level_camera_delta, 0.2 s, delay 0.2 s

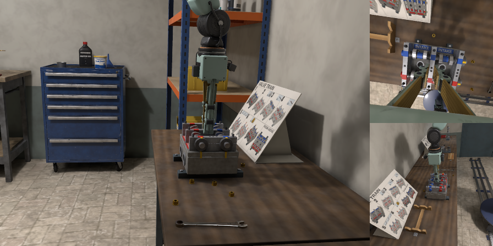R 88 275 1120, 0 100 0, 13 0 -99, 15. Base. Camera 427, 1 23 97, 100 -3 0

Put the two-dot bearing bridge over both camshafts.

R500501500500500500510 B500500500
